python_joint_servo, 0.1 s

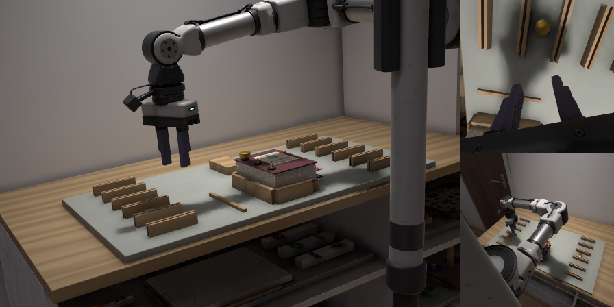R joints -12 95 -98 96 94 -82 -27, 510 457 119, 0 -1 -100, 71 70 0, 38. Torso joints 690. Base. Camera -612 524 418, 95 -15 -26, -18 -98 -8
arm.servo_j([-0.207, 1.652, -1.715, 1.682, 1.637, -1.424, -0.474])
arm.gripper.move(0.038)
torso.move(0.690)
base.move(0.000, 0.000, 0.000)

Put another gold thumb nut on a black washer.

arm.servo_j([-0.277, 1.619, -1.724, 1.615, 1.612, -1.421, -0.937])
